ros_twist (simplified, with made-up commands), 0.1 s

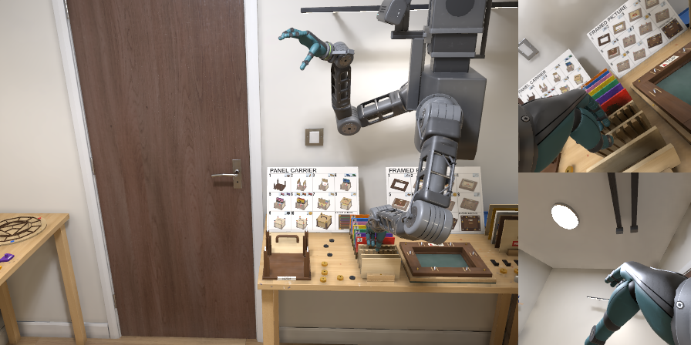R 503 91 834, 53 77 -34, 48 6 88, 96, tips 15 -12 123, 21 106 124, 4 106 125, -13 107 122. L 193 58 110, 3 -9 -100, -17 98 -10, 17, tips 15 -31 124, 21 -62 125, 4 -63 125, -12 -63 122. Base. Camera 241 1653 992, 23 -91 -35, -97 -24 -3

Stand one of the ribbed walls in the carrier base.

right_twist: {linear: {x: 0.000, y: 0.000, z: 0.000}, angular: {x: 0.00, y: 0.00, z: 0.00}}
right_gripper: {position: 0.096}
right_thumb: {thumb_x: 0.000, thumb_y: 0.000, thumb_z: 0.000}
right_index: {index_x: 0.000, index_y: 0.000, index_z: 0.000}
right_middle: {middle_x: 0.000, middle_y: 0.000, middle_z: 0.000}
right_ring: {ring_x: 0.000, ring_y: 0.000, ring_z: 0.000}
left_twist: {linear: {x: 0.000, y: -0.001, z: -0.039}, angular: {x: 0.00, y: 0.00, z: 0.00}}
left_gripper: {position: 0.016}
left_thumb: {thumb_x: 0.000, thumb_y: 0.000, thumb_z: 0.000}
left_index: {index_x: 0.000, index_y: 0.000, index_z: 0.000}
left_middle: {middle_x: 0.000, middle_y: 0.000, middle_z: 0.000}
left_ring: {ring_x: 0.000, ring_y: 0.000, ring_z: 0.000}
cmd_vel: {linear: {x: 0.000, y: 0.000}, angular: {z: 0.00}}
